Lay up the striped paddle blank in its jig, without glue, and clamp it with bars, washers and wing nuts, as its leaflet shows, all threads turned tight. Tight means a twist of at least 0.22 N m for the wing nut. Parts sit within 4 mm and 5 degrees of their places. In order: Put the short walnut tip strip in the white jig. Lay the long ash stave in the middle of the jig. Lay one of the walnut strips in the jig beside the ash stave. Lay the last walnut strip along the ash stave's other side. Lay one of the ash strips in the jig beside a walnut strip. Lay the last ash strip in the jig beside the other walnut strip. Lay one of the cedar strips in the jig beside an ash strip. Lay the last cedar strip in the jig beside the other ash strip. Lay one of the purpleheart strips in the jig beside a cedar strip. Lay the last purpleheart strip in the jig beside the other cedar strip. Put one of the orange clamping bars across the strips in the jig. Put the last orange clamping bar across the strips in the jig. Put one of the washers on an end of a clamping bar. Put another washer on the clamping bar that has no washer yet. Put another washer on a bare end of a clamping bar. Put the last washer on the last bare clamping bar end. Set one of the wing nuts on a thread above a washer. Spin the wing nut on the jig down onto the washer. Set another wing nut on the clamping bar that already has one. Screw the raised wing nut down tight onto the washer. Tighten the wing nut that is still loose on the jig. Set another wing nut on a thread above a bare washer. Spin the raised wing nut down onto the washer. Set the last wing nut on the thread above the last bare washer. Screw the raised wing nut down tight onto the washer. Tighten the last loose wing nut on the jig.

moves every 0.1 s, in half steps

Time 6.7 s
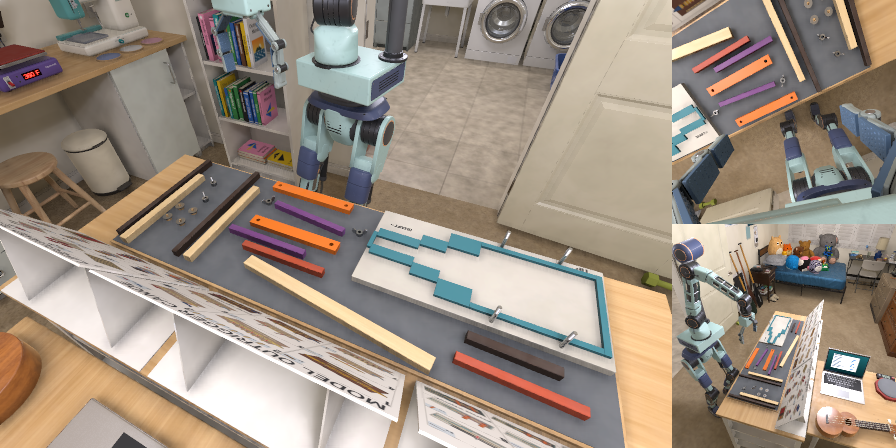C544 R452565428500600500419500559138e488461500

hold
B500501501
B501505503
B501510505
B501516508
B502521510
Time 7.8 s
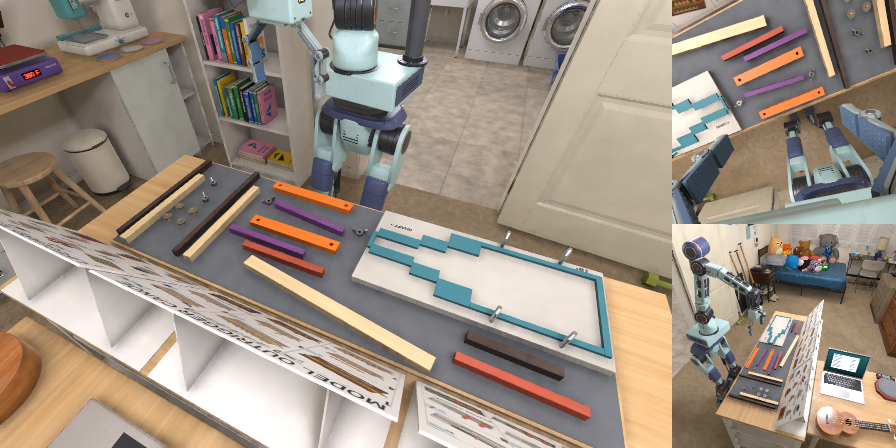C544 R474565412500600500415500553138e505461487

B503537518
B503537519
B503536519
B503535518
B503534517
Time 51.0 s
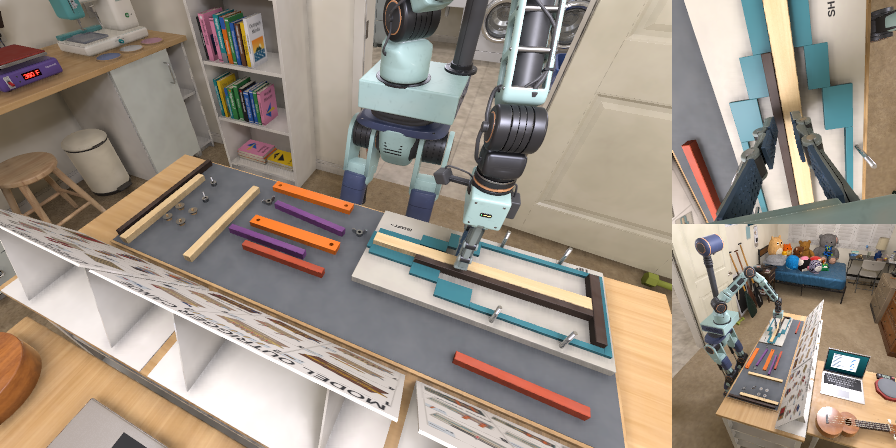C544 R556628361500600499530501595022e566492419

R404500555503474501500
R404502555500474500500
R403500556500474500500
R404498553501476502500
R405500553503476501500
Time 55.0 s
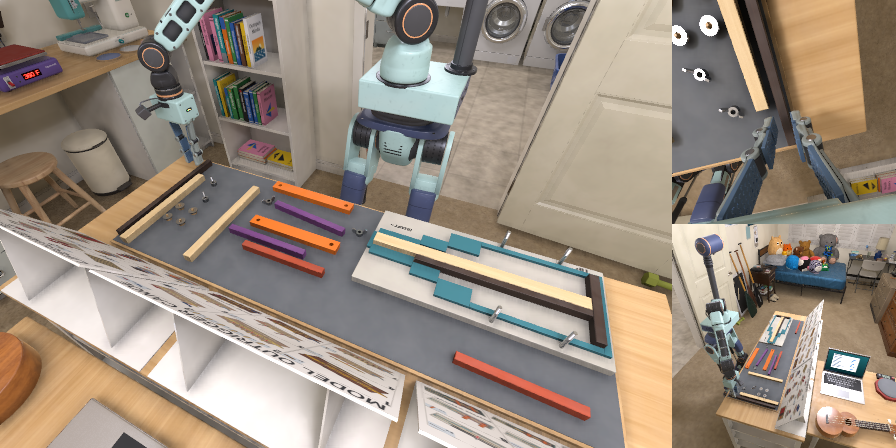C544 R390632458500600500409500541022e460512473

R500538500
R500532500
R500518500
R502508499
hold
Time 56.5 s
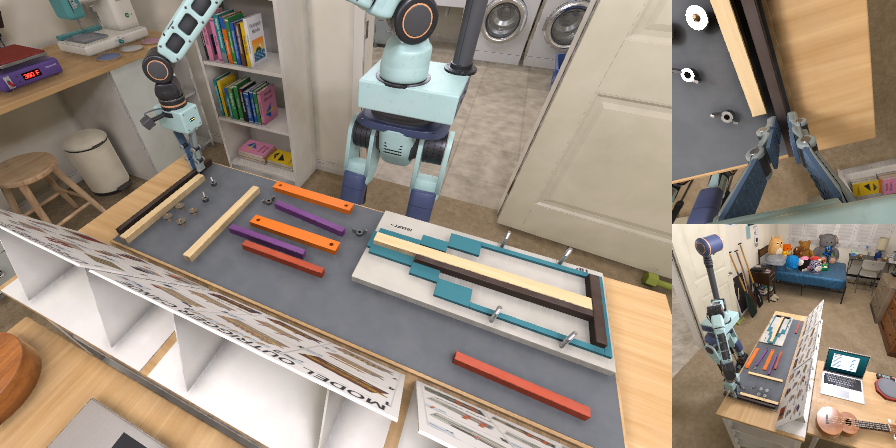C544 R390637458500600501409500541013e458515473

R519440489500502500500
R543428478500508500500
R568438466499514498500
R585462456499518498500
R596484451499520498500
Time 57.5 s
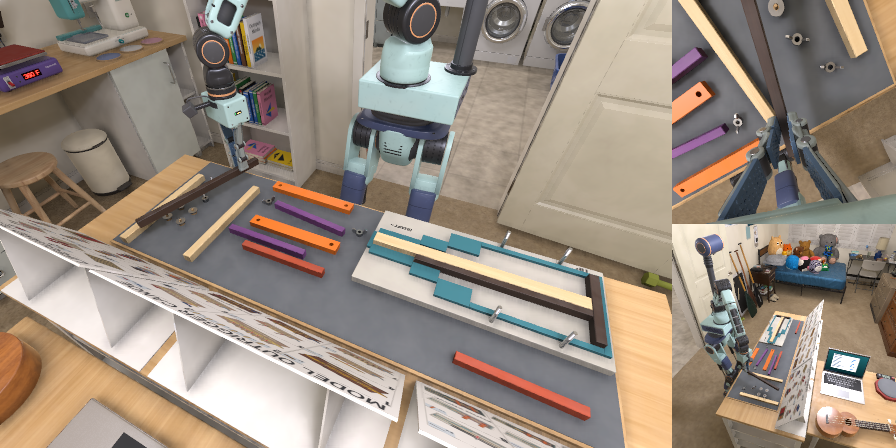C544 R433622436500600500427500568013e482486460

R600500449500522500500
R598500450500522500500
R598500450499520498500
R598498450499520498500
R600498449499520498500
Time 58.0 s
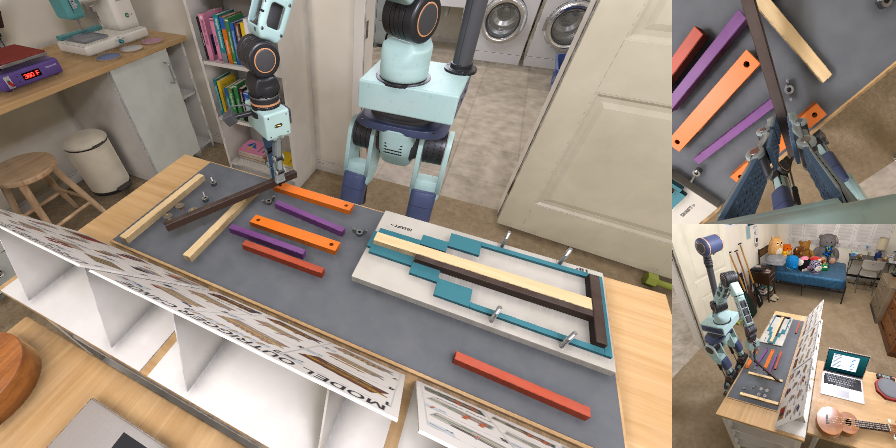C544 R459622422500600500442500581013e497479450

R602500448499522498500
R598500450500522500500
R596500451500520500500
R601500451499520498500
R601500451499520498500
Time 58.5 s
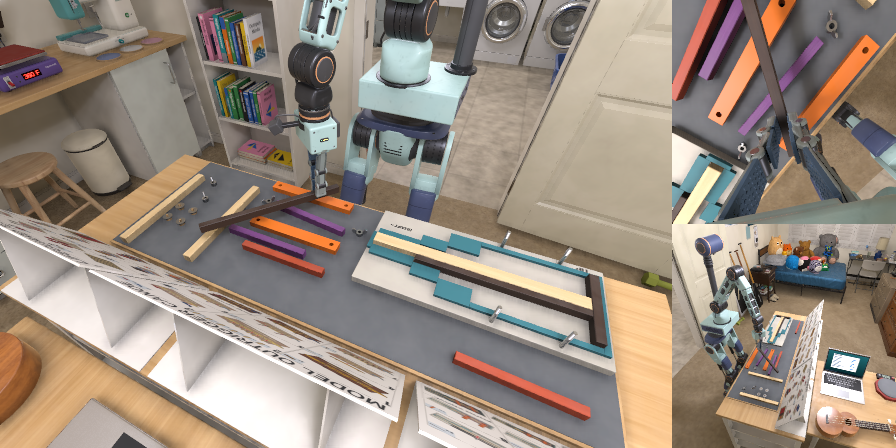C544 R486622409500600501459499591013e513476441

R600500449499520498500
R600500449499522498500
R598500450499522498500
R598500450500520500500
R598500450500520500500
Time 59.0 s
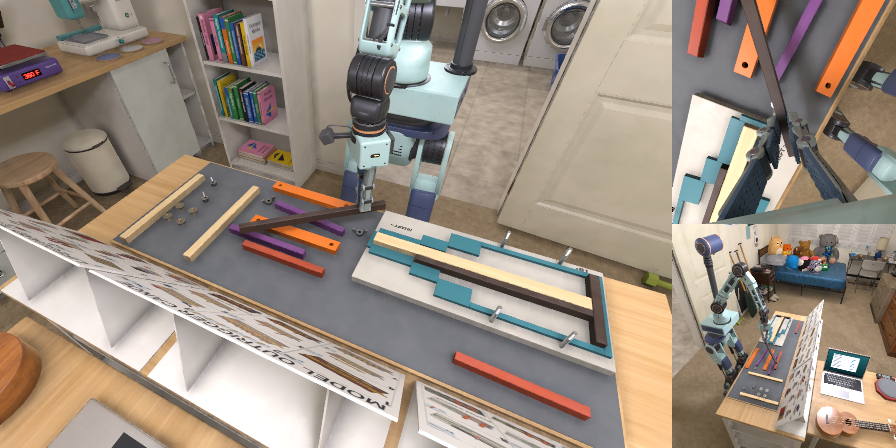C544 R513623395500600501478499598013e531476434

R600500449498522501500
R600498449497522499500
R601498451497520499500
R598500450499520498500
R600500449500522500500
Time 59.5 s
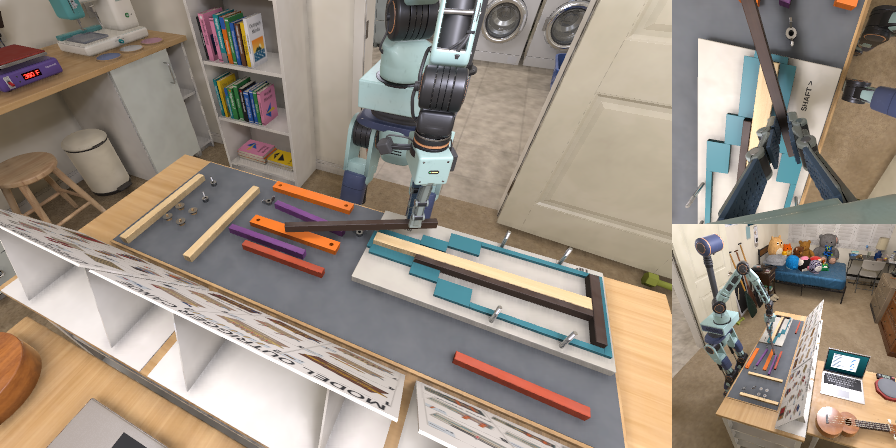C544 R540622381500600501499499600013e549479429

R600500449500522500500
R601500451498520501500
R598500450497520499500
R598500450497520499500
R598500450499522498500
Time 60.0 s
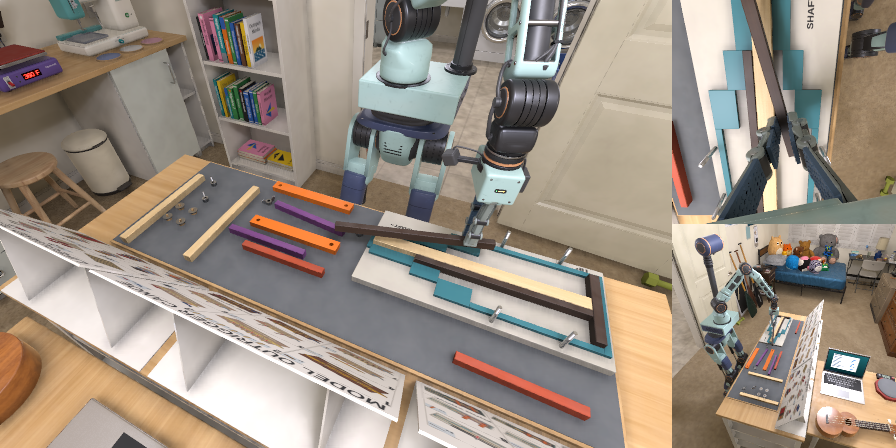C544 R567622368500600501519500598013e567486426

R598500450500522500500
R600500449500520500500
R601500451498518501500
R598502450497518499500
R598508450497518499500
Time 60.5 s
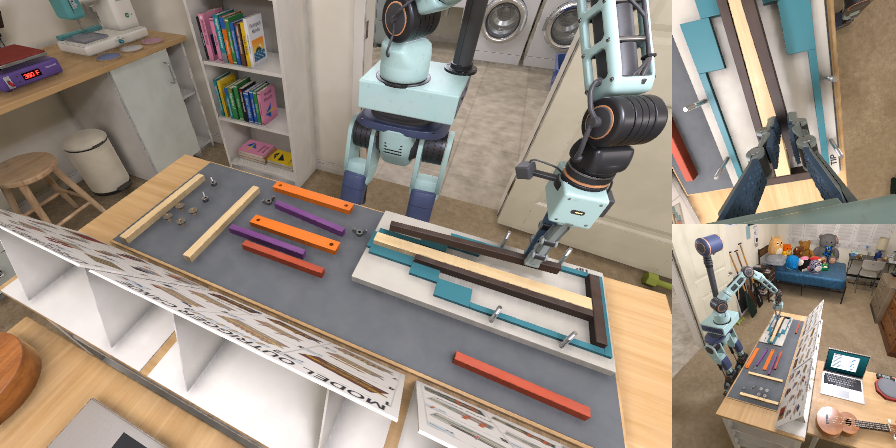C544 R594623354499600501537500593013e582498423

R585518456497514499500
R566530467
R544534480499502498500
R517530490
R501518497
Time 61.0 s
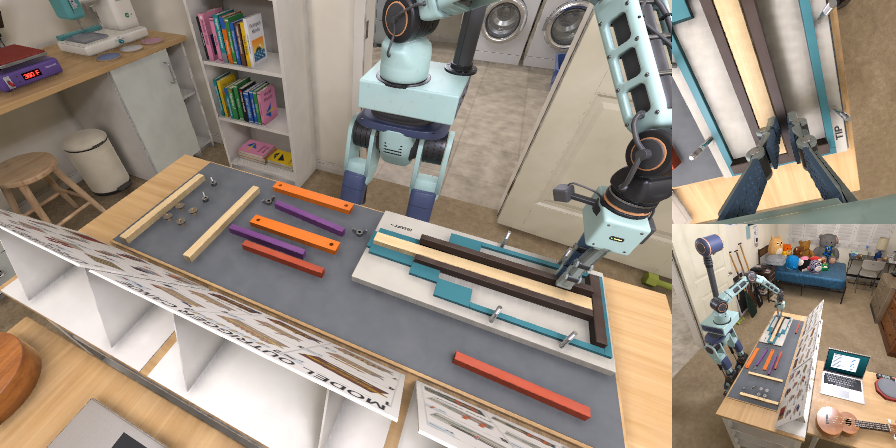C544 R607630348500600500542500591013e589511419

R497506499
hold
hold
hold
R502502495501500502500
R504502489
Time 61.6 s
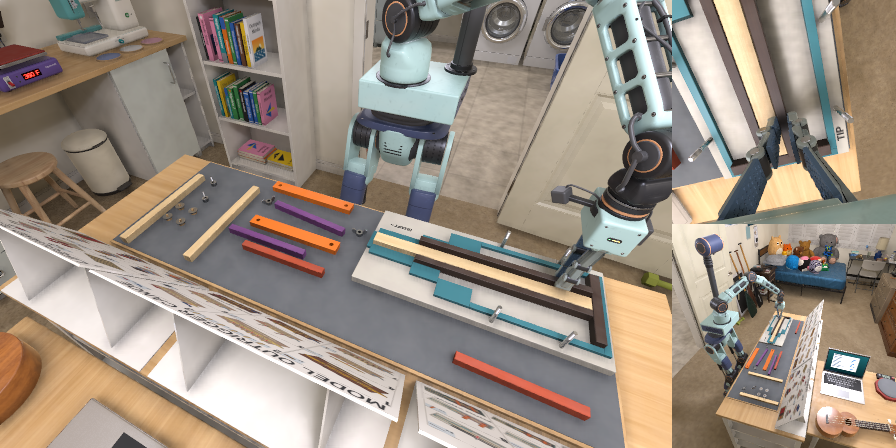C544 R607631347500600500542500591013e589512418

R503504492
R501504497
R502506499
R502508499
R502506499
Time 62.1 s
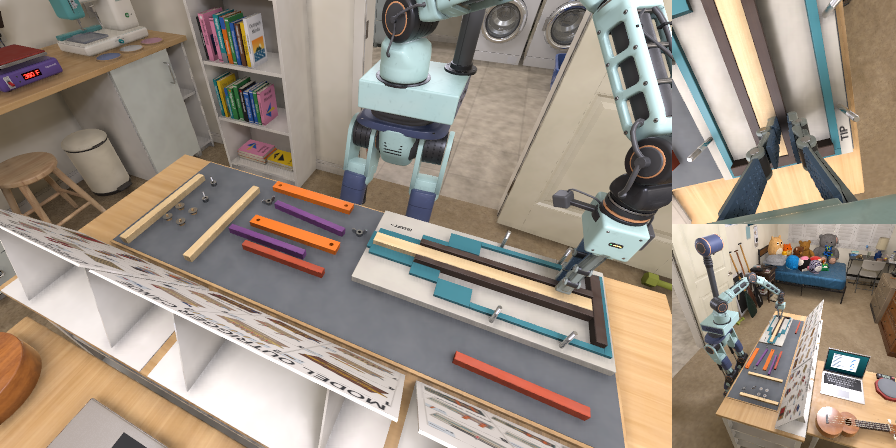C544 R607632346499600500542500591013e590514417

hold
hold
R502502499500500500515
hold
hold
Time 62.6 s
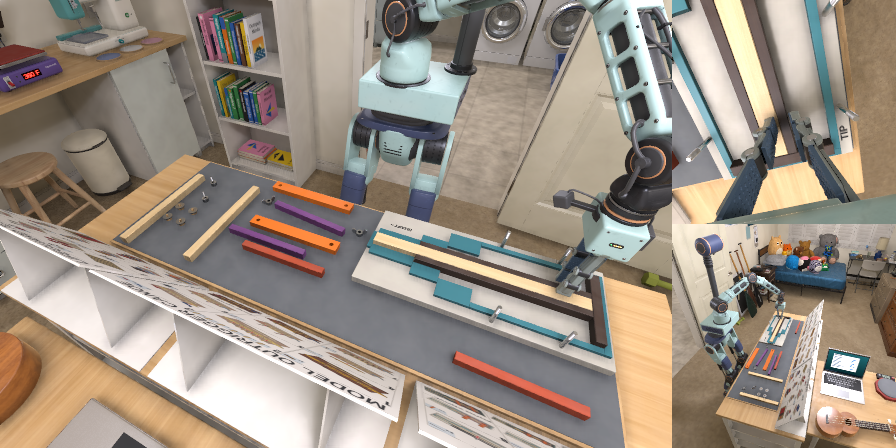C544 R607632346499600500542500591027e590514417

hold
hold
hold
R490494502
R475480507
R448474515500494500500
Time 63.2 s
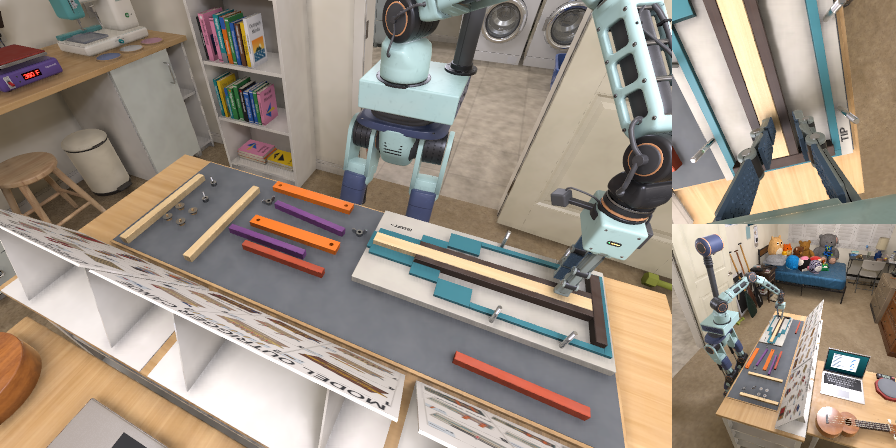C544 R605630347499600500542500591028e589511418

R418480527500484500500
R399490534500478500500
R394496533500474500500
R394500534503472501500
R392500534503472501500
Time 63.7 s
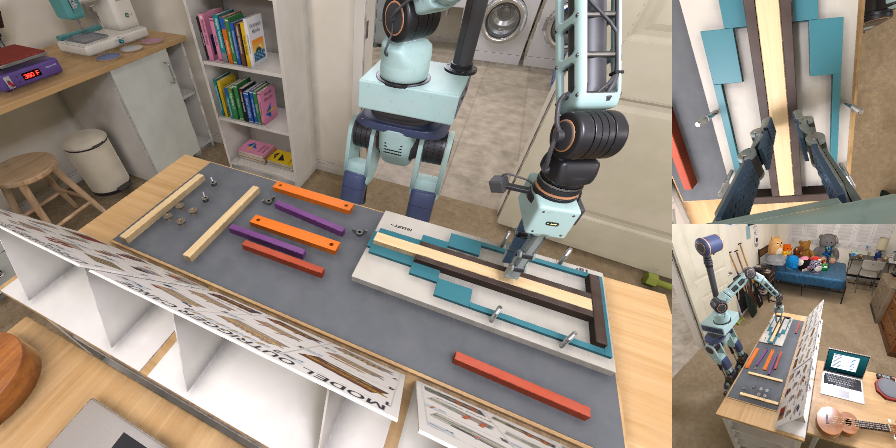C544 R579628355499600500522500598028e575498419

R396500533501472502500
R394500533501472502500
R394500533503472501500
R392500533500472500500
R394500533500472500500
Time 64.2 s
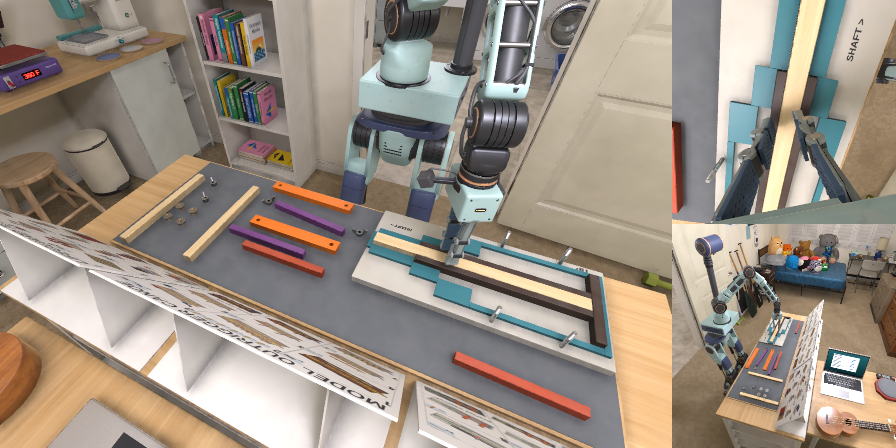C544 R551628364500600500496500600028e558489419

R394498533501472502500
R394500533503472501500
R394500533502472499500
R392500534500470500500
R394500533501470502500
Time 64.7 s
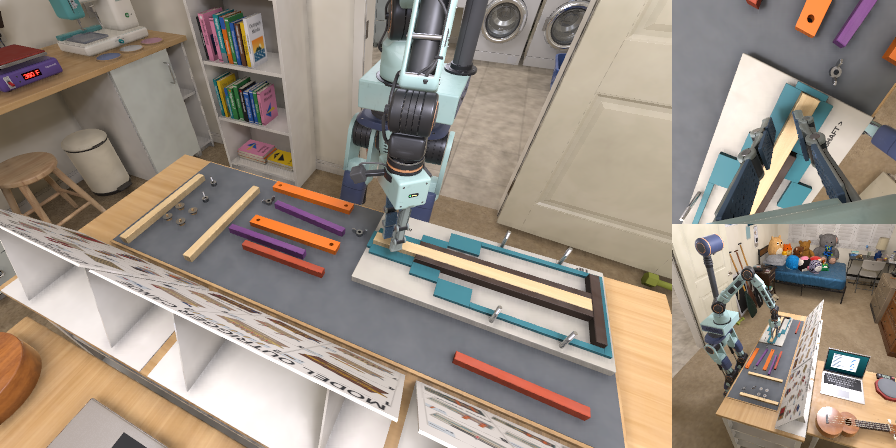C544 R522628374500600500469500595028e537485421

R394500533501472502500
R396500533500472500500
R394500533500472500500
R394500533500472500500
R394500533501472502500
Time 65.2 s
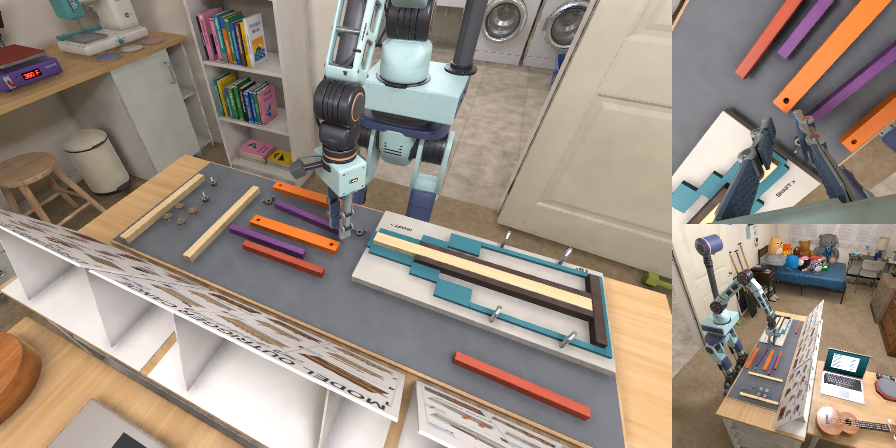C544 R493628383500600500445500583028e518485426

R392500534501472502500
R394500533500472500500
R394500533500472500500
R394500533500472500500
R396500533500472500500
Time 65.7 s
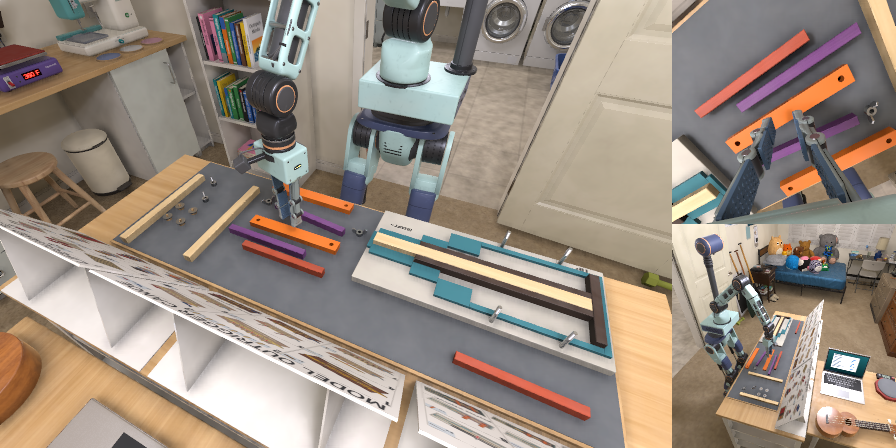C544 R465628392500600500425500566028e499488433

R392500534501472502500
R394500533501474502500
R394500533500476500500
R392502534500478500500
R402504532498484501500
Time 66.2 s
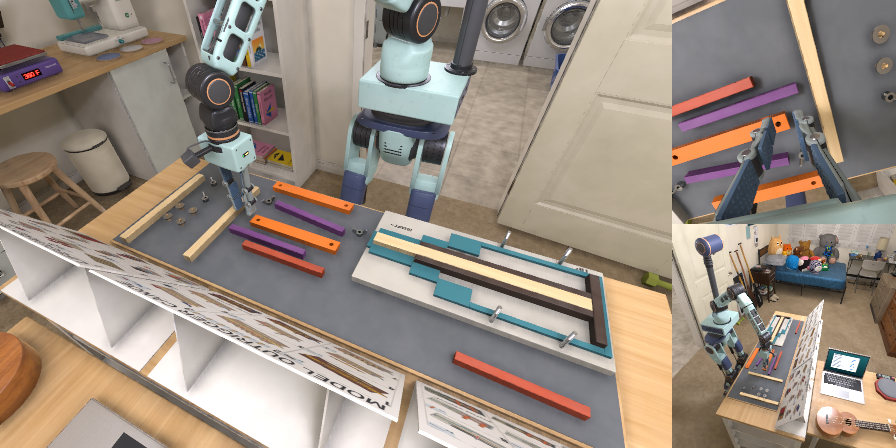C544 R436628401501600501411500546028e483496442

R420506526499490503500
R444510517
R475518507501498502500
R496518502
hold
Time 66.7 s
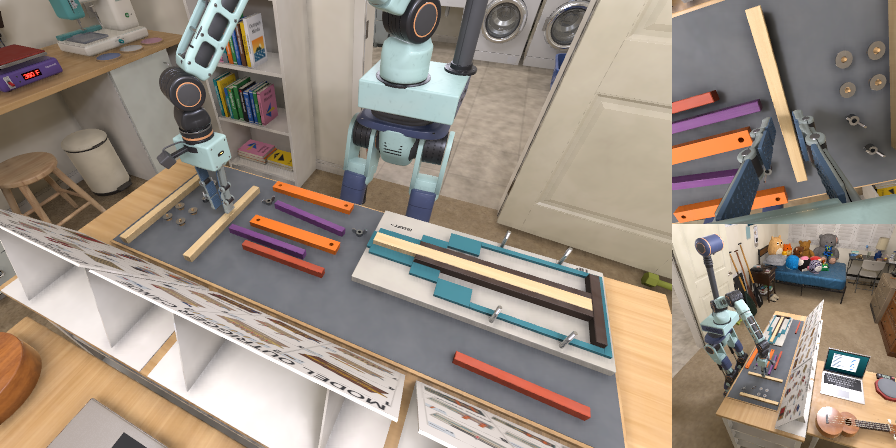C544 R423631405500600501409500541028e476502444

hold
hold
R500520500
R500538500
R500538500
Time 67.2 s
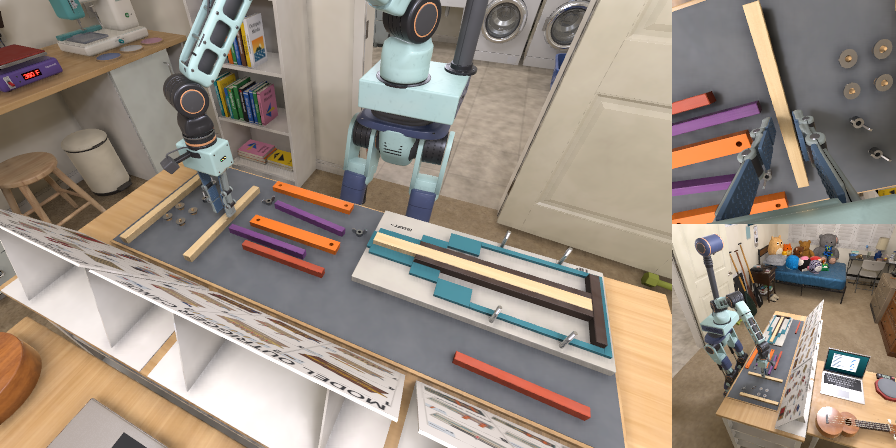C544 R424635406500600501409500541028e475505443

R499524498
R500512500
hold
hold
R500500500500500500472
hold
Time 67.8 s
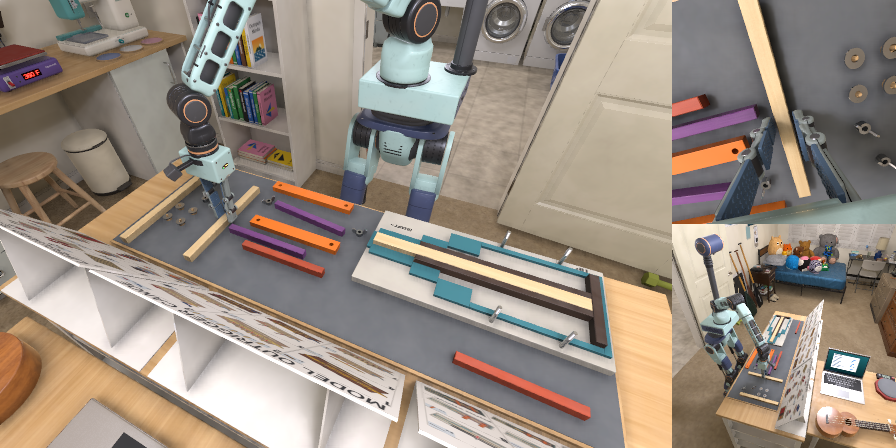C544 R423639405500600500409500541028e474507442

hold
hold
hold
hold
R500496500
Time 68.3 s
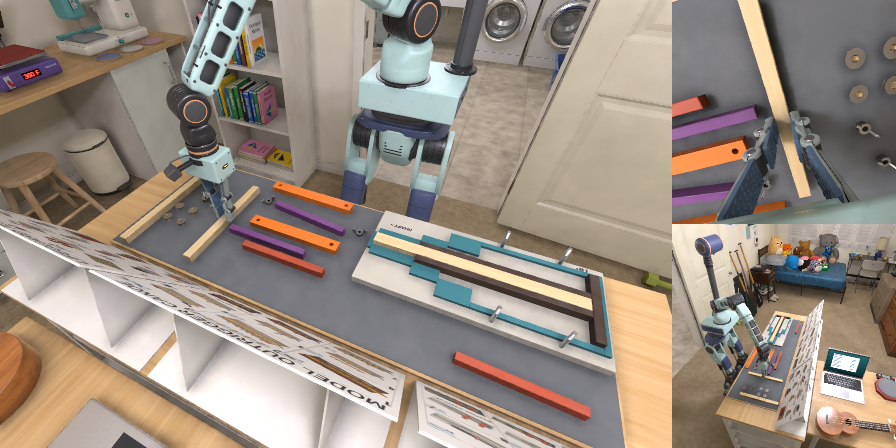C544 R423639405500600501409500541019e474507442

R504474498
R509450496500502500500
R532432488500506500500
R553430477499514498500
R578450468499522498500
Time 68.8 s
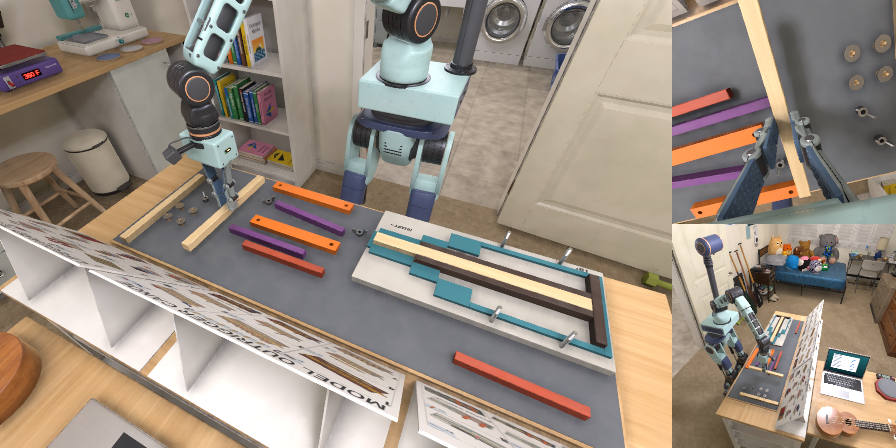C544 R430626403500600500411500546019e481496443

R593476463502528499500
R602492459502532499500
R603496457500532500500
R602498459499532498500
R602500459501532497500
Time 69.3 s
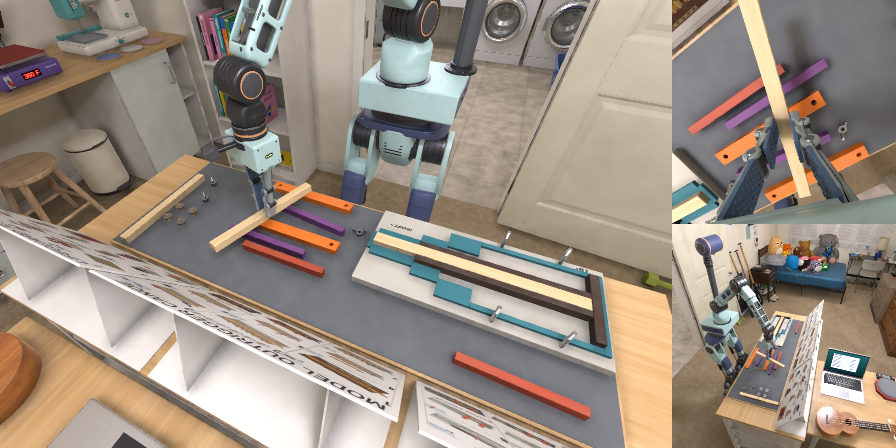C544 R457622392500600500428500570019e498488436

R601500460502530499500
R604500458500530500500
R604500458500530500500
R603500457499530498500
R602500459499530498500
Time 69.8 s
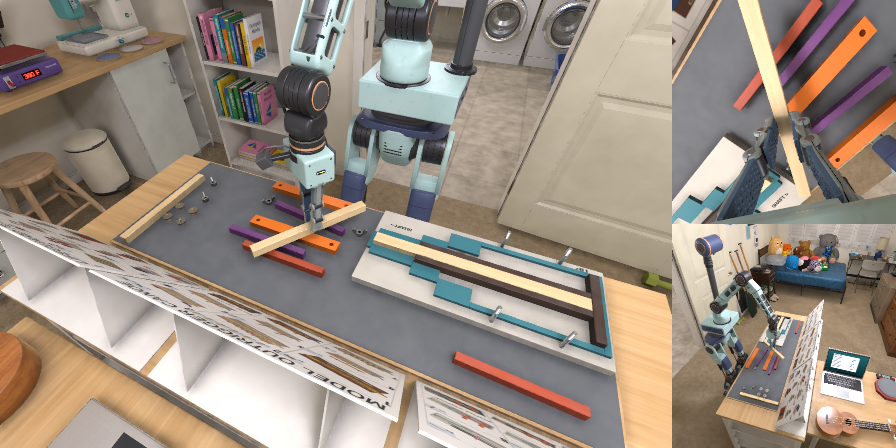C544 R484622381500600500451500587019e515485428

R602498459499532498500
R602500459500532500500
R602500459500530500500
R602500459500530500500
R602500459499530498500
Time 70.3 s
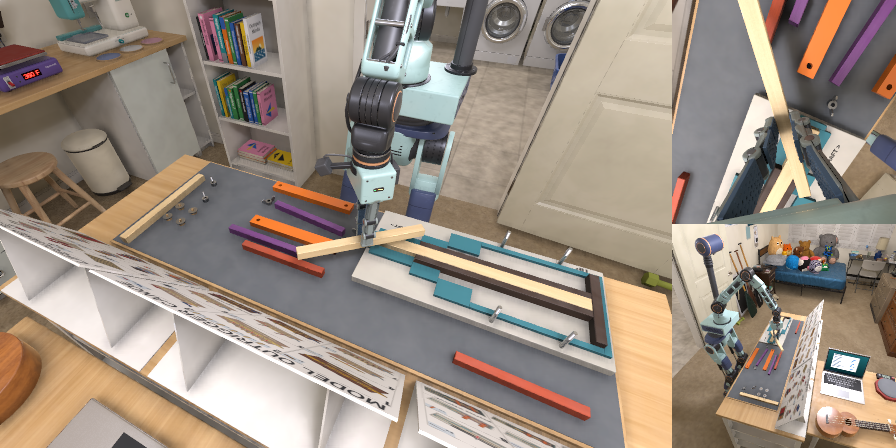C544 R512622369499600500478500598019e533485422

R604500458499532498500
R602500457500532500500
R602498457500530500500
R602500459500530500500
R602500459499530498500
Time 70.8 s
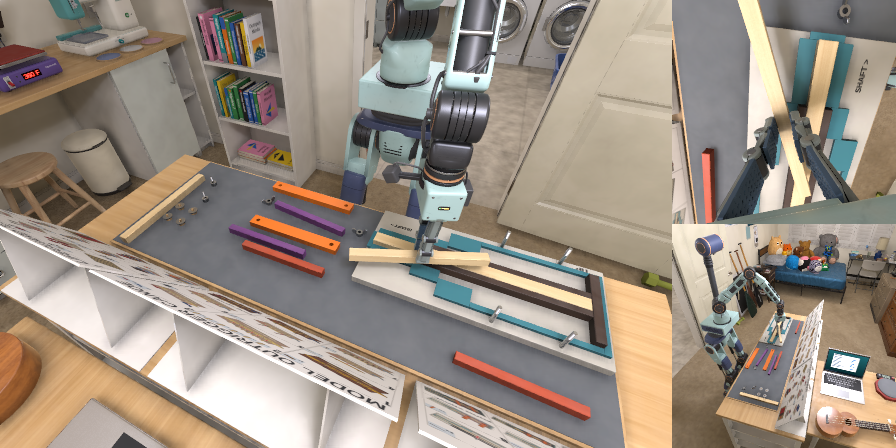C544 R540622358500600501508499600019e552490418

R601500460497530499500
R604500458497530499500
R602500459500528500500
R604506458500526500500
R598512459500524500500
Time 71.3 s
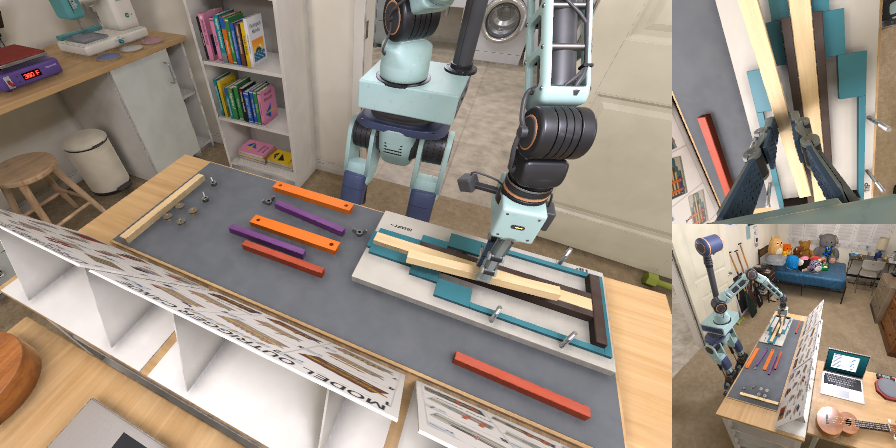C544 R568623347499600501534500594019e569499415

R581524469499516498500
R558532478
R527532487497502499500
R509524496
R500512500
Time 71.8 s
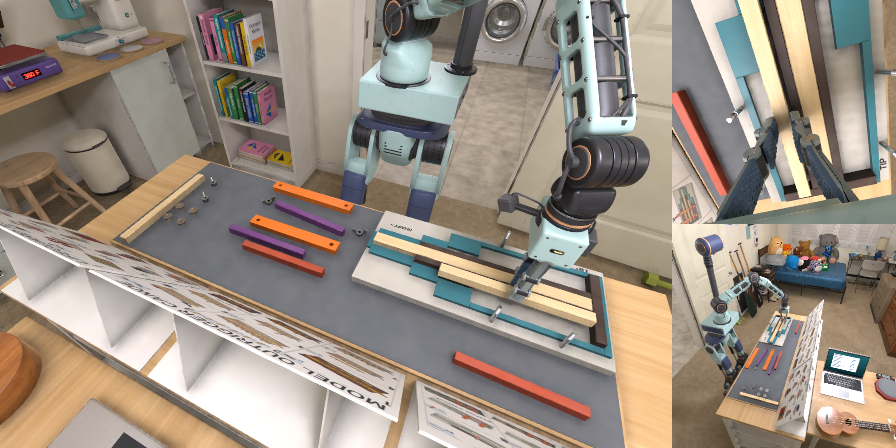C544 R581630341500600500542500591019e576508412

R498504501
hold
hold
R505500502
R511502504
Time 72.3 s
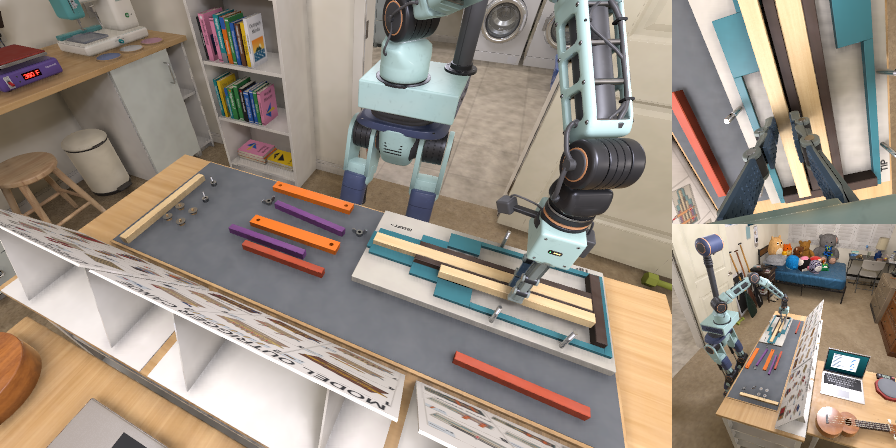C544 R581631342500600500542500591019e576508412

R511502504
R503504501
R500506500
R500508500
R500506500
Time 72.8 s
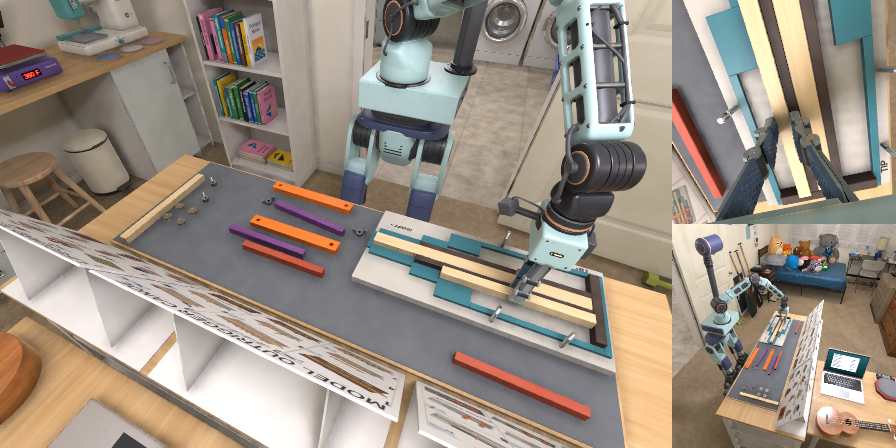C544 R582632342500600500542500591019e577509412

hold
hold
R500502500500500500510
R500502500500500500509
hold
hold
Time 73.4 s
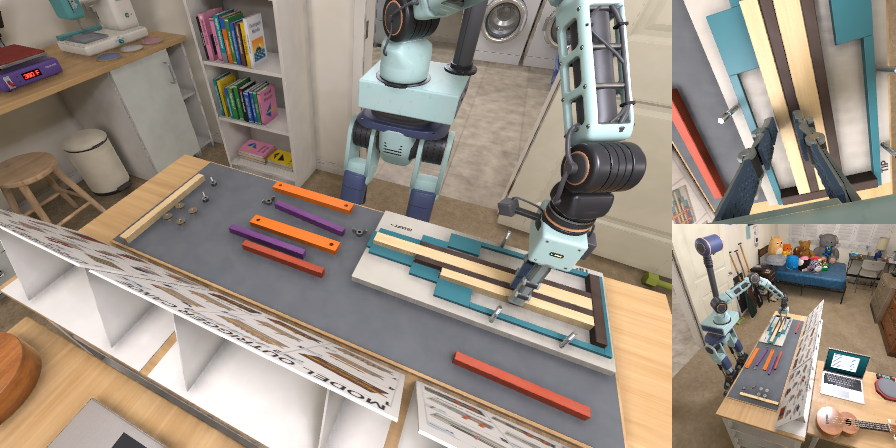C544 R582632342500600500542500591027e576509412

R492494506
R476480511
R450474521500496500500
R420480532500488500500
R402490541500480500500
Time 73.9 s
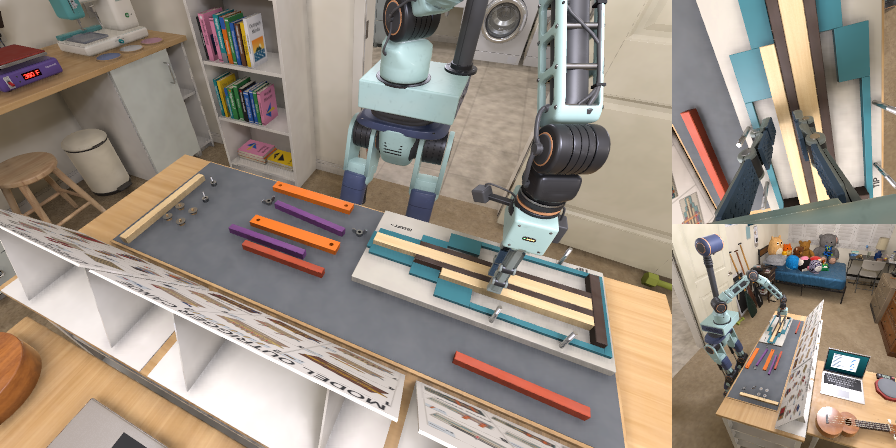C544 R569628348500600500536500593028e571502414

R398496543502476499500
R399498544503476501500
R399500544501476502500
R398500543501476502500
R397500543500476500500
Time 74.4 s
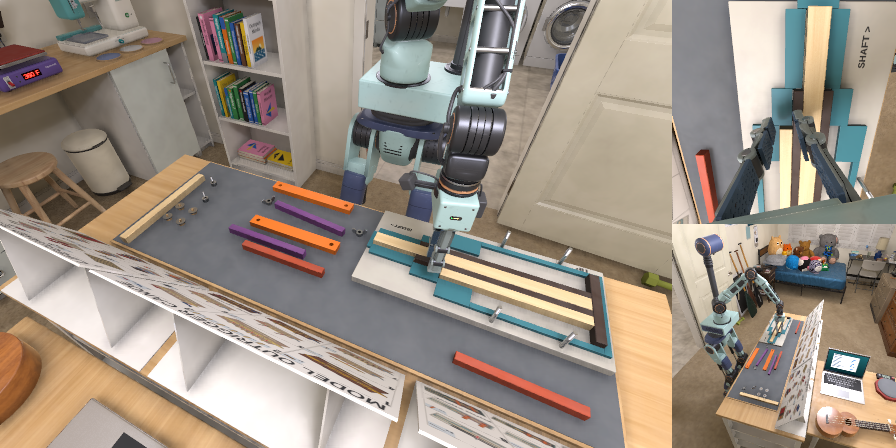C544 R542628359500600500514500599028e555492416

R398500543500474500500
R398500545503474501500
R399500544503476501500
R398500543500476500500
R398500543500474500500
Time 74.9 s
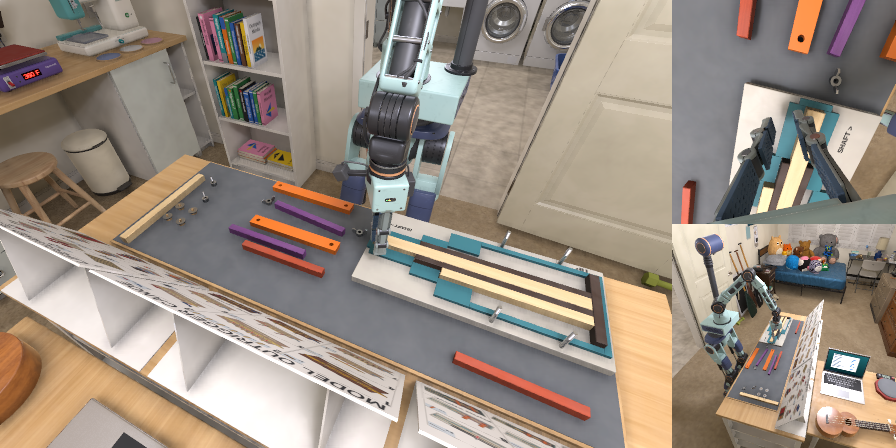C544 R514628372500600500490500599028e536487420

R397500543501474502500e425492519
R398500545501476502500
R399500544500476500500
R398498543500476500500
R397500543500474500500
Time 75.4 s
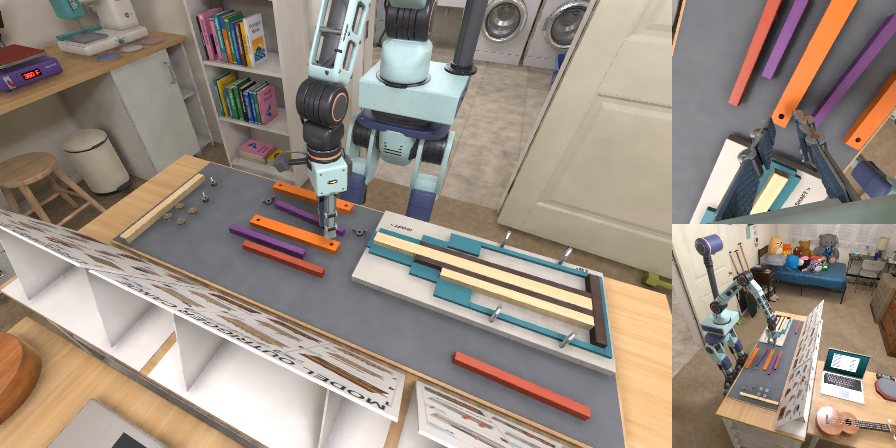C544 R487627383500600500467500594028e516486426

R398500543500474500500
R397500543501476502500
R398500545501476502500
R399500544500474500500
R398500543500474500500
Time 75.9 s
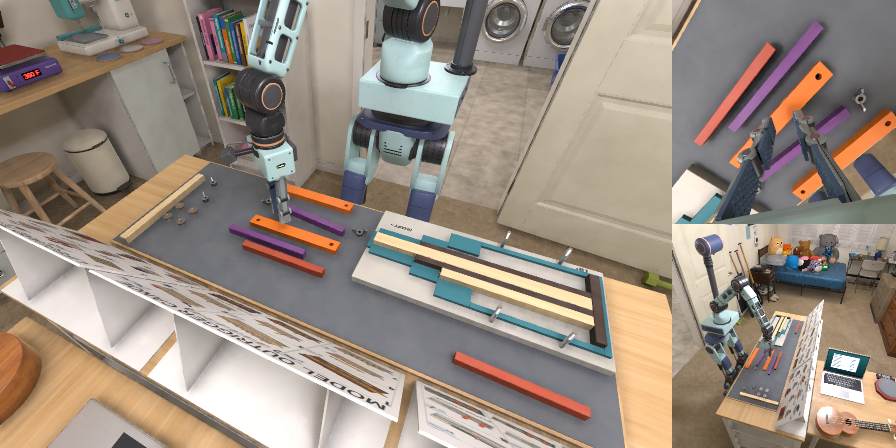C544 R459627395500600500445500583028e498488434

R397500543501476502500
R399502544501476502500
R399500544500476500500
R398500545500476500500
R397500543501476502500
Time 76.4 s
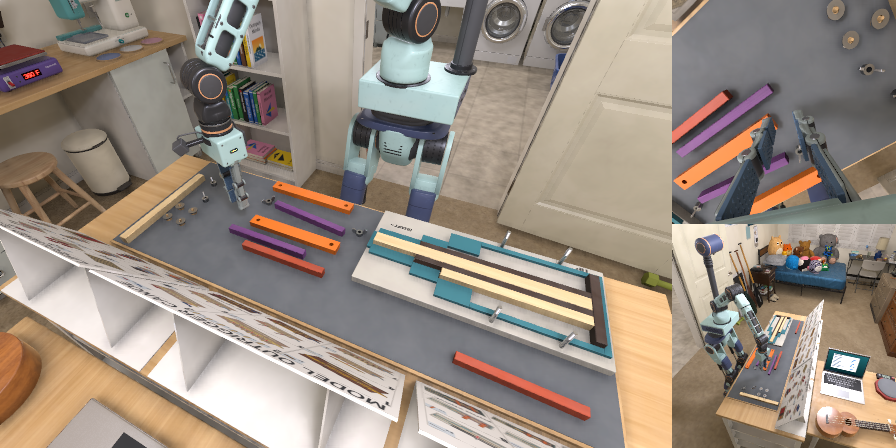C544 R431628408501600500427500569028e482495444

R398500543499474503500
R400500542498474501500
R399500544500476500500
R397500543501478502500
R397502543499478503500
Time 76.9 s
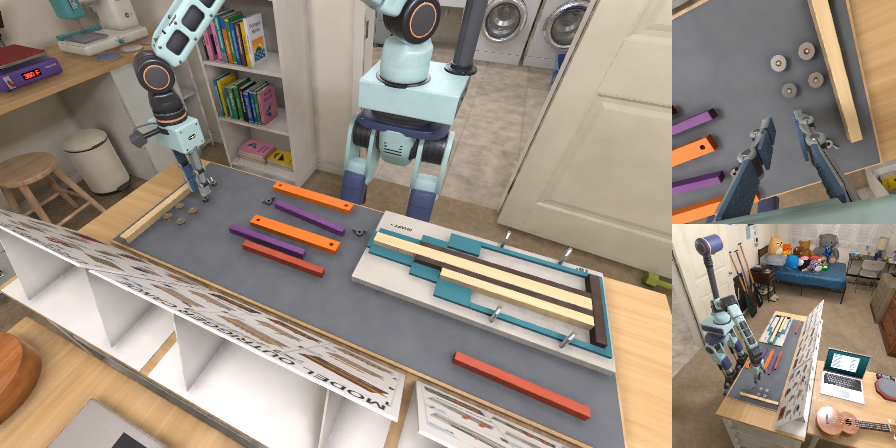C544 R404627419501600500414500550028e468506453

R399502544498480501500
R407504541501486502500
R421506534501492502500
R447512523
R476518509
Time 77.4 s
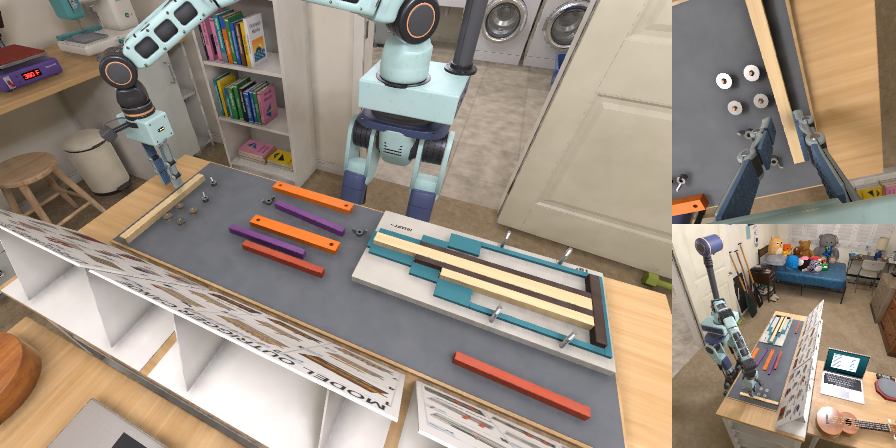C544 R384629428501600500409501542028e458524458

R494516501
R499508498
hold
hold
hold
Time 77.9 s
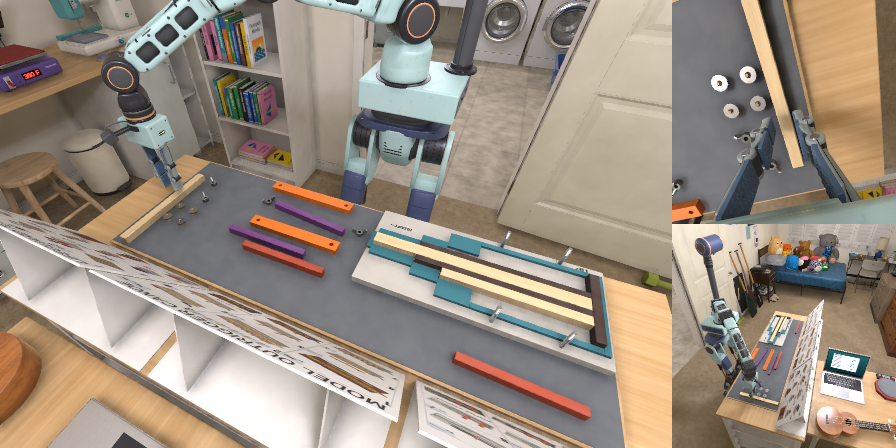C544 R384631428500600500409500542028e458526458

R502520499500498500500
R502538499
R500538500
R497524499
R500512500
